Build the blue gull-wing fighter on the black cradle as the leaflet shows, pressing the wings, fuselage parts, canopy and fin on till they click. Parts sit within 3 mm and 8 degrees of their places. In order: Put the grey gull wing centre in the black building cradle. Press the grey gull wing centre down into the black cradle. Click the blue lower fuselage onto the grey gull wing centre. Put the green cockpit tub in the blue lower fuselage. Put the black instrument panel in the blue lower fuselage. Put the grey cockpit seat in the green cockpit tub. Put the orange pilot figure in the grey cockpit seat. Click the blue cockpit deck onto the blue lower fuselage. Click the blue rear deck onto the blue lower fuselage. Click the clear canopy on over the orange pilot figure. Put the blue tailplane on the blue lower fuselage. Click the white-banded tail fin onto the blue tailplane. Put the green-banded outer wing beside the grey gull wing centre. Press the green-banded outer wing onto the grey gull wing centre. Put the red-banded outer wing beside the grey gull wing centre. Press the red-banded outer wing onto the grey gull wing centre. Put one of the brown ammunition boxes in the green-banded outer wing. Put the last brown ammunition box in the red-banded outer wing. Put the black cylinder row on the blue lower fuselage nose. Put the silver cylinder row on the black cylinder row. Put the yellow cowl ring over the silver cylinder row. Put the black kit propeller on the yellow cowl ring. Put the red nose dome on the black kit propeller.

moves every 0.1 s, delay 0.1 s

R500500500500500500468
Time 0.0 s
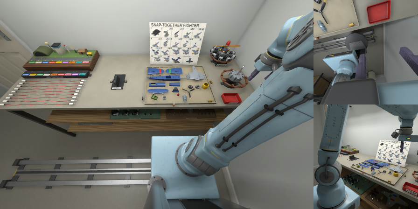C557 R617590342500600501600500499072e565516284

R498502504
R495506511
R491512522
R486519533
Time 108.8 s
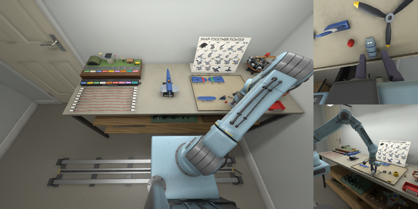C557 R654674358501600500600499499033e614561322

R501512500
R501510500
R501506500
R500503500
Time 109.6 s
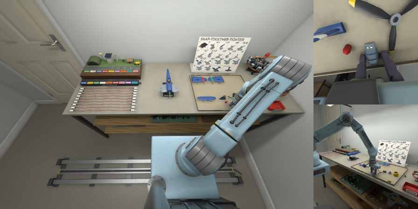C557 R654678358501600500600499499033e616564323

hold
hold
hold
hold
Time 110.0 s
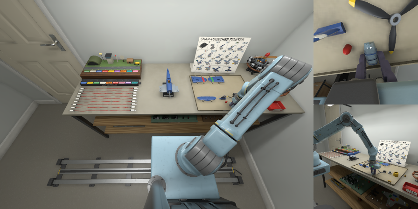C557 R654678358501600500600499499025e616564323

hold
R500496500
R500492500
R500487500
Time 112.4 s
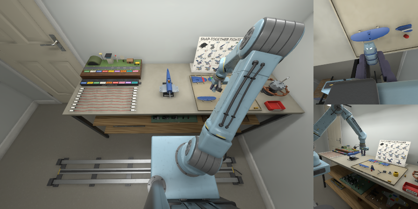C557 R601646377501600500600499499025e576538325

R447500518
R448500518
R448500518
R448501517
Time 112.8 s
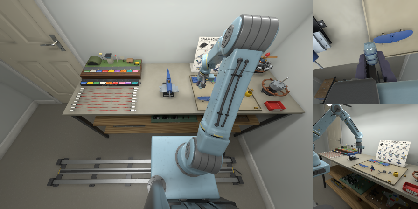C557 R578646386501600500600499499025e564538330

R448500517
R448500518
R447500518
R447500518
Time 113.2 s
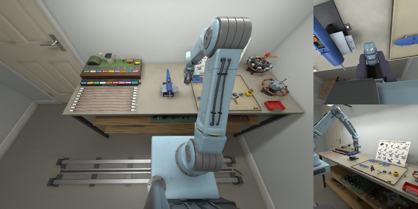C557 R555646394501600500600499499025e551541334

R449500517501501500500
R452502516
R456503515
R468505511
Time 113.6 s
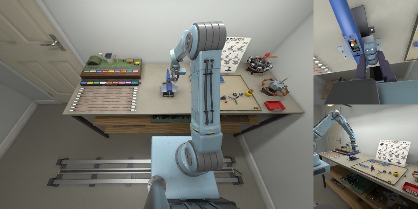C557 R532647402501600501600499498025e540545338

R480507507
R491506503
R498504501
hold
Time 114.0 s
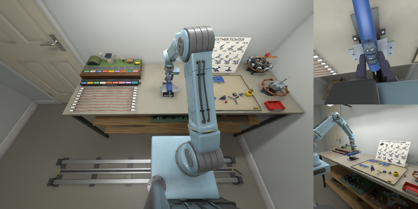C557 R529649403501600501600499498025e537548340

hold
hold
R500504499
R500509499
R500511500
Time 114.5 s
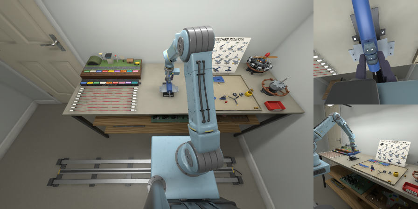C557 R529650403501600501600499498025e536549341

R500511500
R500511500
R500513500500500501500
R499515500499500502500
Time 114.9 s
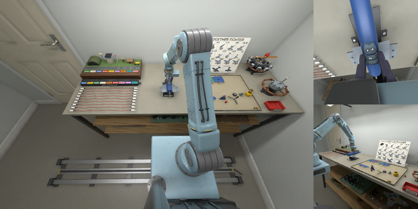C557 R529654403501600501600499498025e536550342

R499518500
R499519500
hold
hold
R500512500
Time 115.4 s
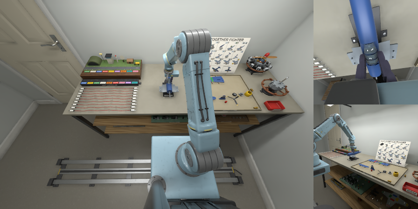C557 R529654404501600501600499498025e536551343

R500506500500500501500
R500502500500500500500
R500500500
R500499500
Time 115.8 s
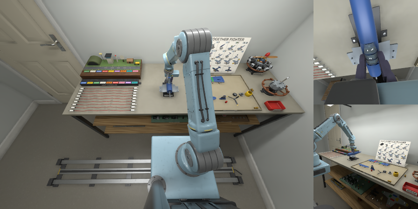C557 R529654403501600501600499498025e536550342

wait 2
R499499500
R499499500500500500510
R499499500500500500507
hold
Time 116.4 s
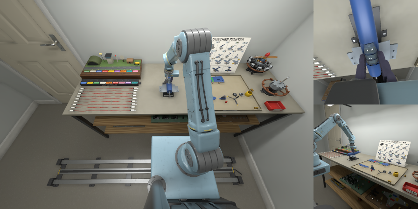C557 R528654403501600501600499498032e536550342

hold
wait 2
R500494500
R500486500500499500500
R501479500500496500500
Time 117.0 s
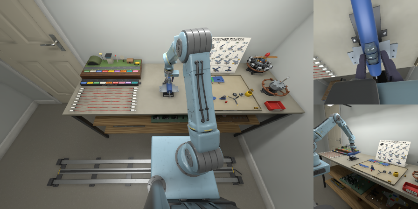C557 R528652403501600501600499499032e536548340

R504477498500493500516
R514482494499488500500
R524491490499483500500
R531502488500482500500
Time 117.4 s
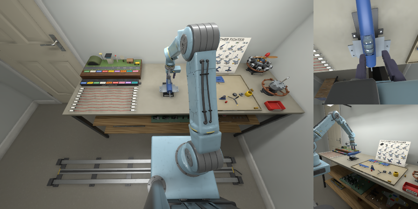C557 R533643401501600501599499513046e542543337

R532509487500482500500
R531511487500482500500
R532512487500481500500
R532512486500481500500
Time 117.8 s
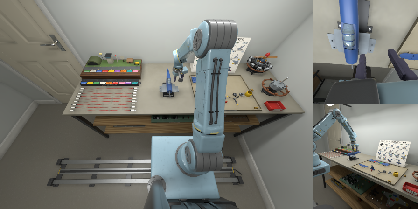C557 R548648395501600501590499543048e552542335

R532512486499482500500
R532512487499482500500
R532512487500482500500
R532512487500482500500
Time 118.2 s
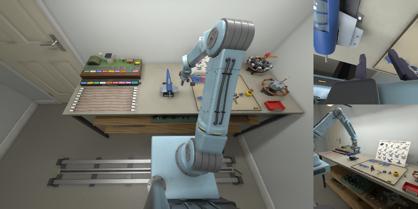C557 R562653388501600500575499566048e563542334

R533512487500482500500
R532512487500482500500
R532512486500482500500
R532511487500482500500
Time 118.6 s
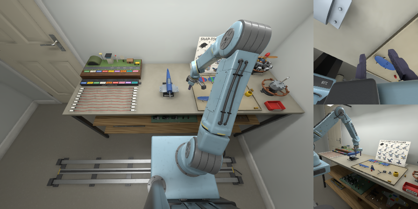C557 R574658383501600500557499582048e574543333

R532512487500482500500
R532512487500482500500
R532512487500482500500
R533512487500482500500
